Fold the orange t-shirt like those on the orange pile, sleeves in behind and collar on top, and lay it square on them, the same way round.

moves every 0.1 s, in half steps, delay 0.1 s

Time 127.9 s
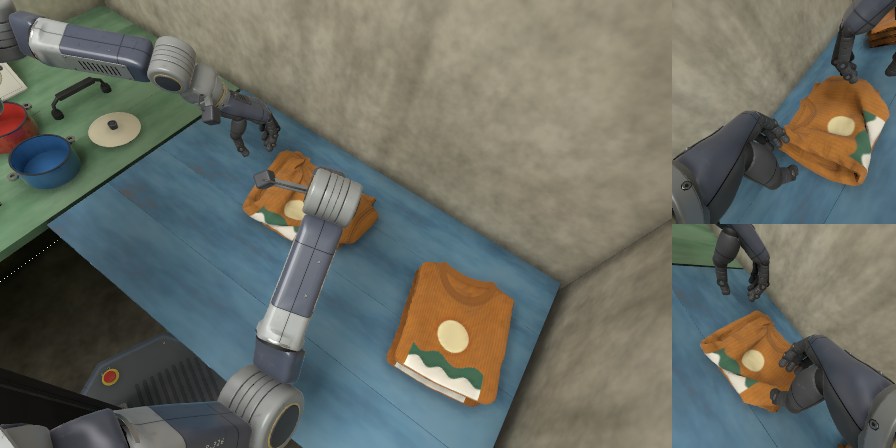C557 R507657359490599504517498598036t515522625i521572625m504572625r488573621l472575610e490645267 L475657396506599491410502456036t515479625i521428626m504428625r487427621l473425609e370604402

R508500484500506500500 L515502491500506500500 B502493517
R509502483500508500500 L518500491500508500500 B502492518
R509502483500508500500 L519500492502508499500 B502491519
R508500481500508500500 L520500490502508499500 B503491521
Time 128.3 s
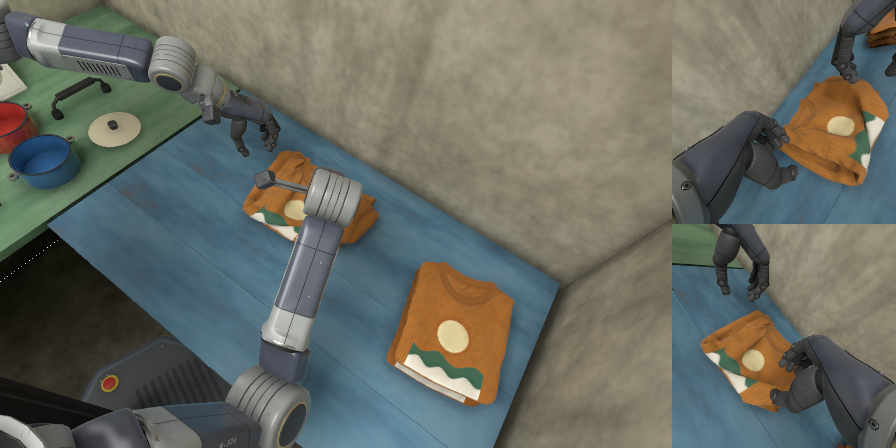C557 R507657359490599504517498598036t515522625i521572625m504572625r488573621l472575610e493647267 L475657396507599491410502456036t515479625i521428626m504428625r487427621l473425609e369603399

R510500480500508500500 L521502491500510500500 B503491522
R511502481500508500500 L522502493500510500500 B503490522
R511502481500510500500 L523500490500508500500 B502489523
R510500480500510500500 L523500487500508500500 B502489524
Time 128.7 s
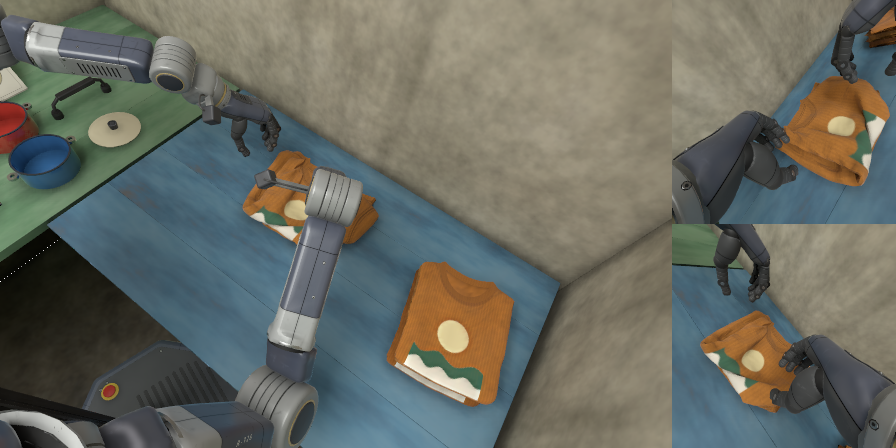C557 R507657359490599504517498598036t515522625i521572625m504572625r488573621l472575610e496648268 L475657396507599491410502456036t515479625i521428626m504428625r487427621l473425609e369603395

R510500477500510500500 L521500488500510500500 B503490524
R510502480500510500500 L523500490500510500500 B503490523
R511502481499508498500 L524502492500510500500 B503490523
R511502479499508498500 L523500490502510499500e522492508 B503489524
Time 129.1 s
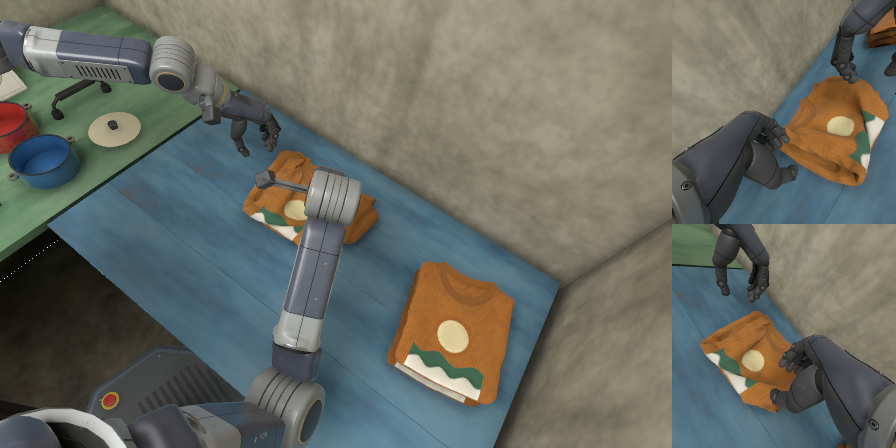C557 R507657359490599504518498598036t515522625i521572625m504572625r488573621l472575610e498650268 L475657396506599491410502456036t515479625i521428626m504428625r487427621l473425609e369603391

R510500477500510500500 L523500490502508499500 B503489523
R510500480500510500500 L523500490500508500500 B502490522
R509500483500508500500 L523500490500508500500 B502491522
R509502483500508500500 L518502491500508500500 B503491521
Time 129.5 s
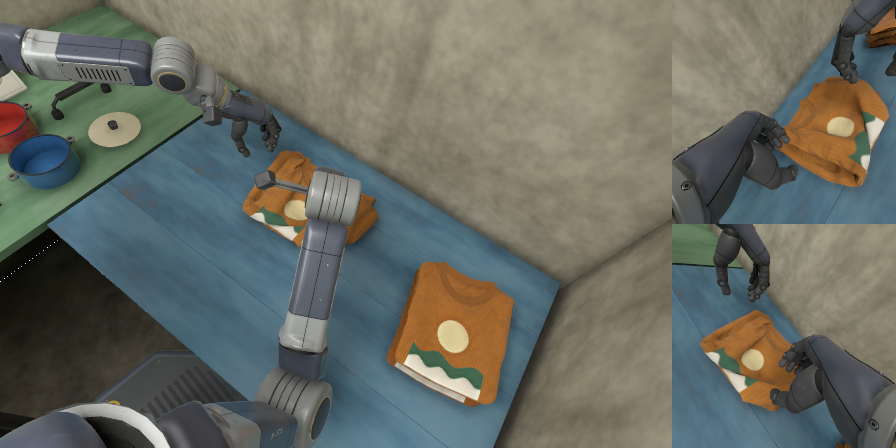C557 R507657359490599504518498598036t515522625i521572625m504572625r488573621l472575610e501652269 L475657396506599491410502456036t515479625i521428626m504428625r487427621l473425609e369602387

R509502483500508500500 L518502491500508500500 B503491520
R509502483500508500500 L519502492500508500500 B502492519
R508500484500506500500 L517500492500508500500 B502492518
R505500486500506500500 L514500492502506499500 B502493516
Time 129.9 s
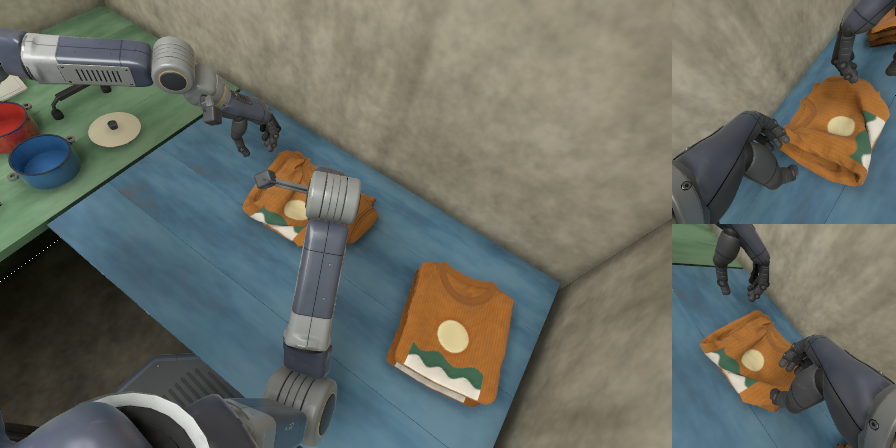C557 R507657359490599504517498598036t515522625i521572625m504572625r488573621l472575610e503653270 L475657396506599491410502456036t515479625i521428626m504428625r487427621l473425609e369602383

R506502488500506500500 L514500495502506499500 B501494514
R507502489500506500500 L512502496 B501494512
R504500489 L509500495500504500500 B501495511
R504500489500502500500 L509500493500504500500 B501496510
